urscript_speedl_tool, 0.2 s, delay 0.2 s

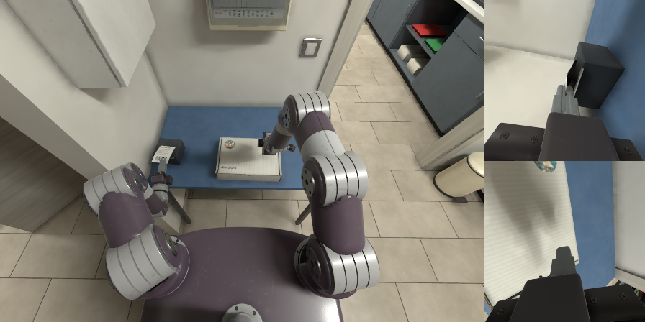R 105 768 573, -9 80 59, 3 -59 81, 0. L -363 817 500, -10 0 100, 0 100 0, 0. Base. Head 0 58. Camera 915, 0 85 53, 100 0 0

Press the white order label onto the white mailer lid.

speedl(in_tool([-0.011, 0.006, 0.003, 0.00, 0.00, 0.00]), a=5) # right
rq_move(255) # right
speedl(in_tool([0.027, -0.103, -0.027, 0.00, 0.00, 0.00]), a=5) # left
rq_move(254) # left
set_base([0.000, 0.000, 0.00])
set_head([0.00, 0.00])
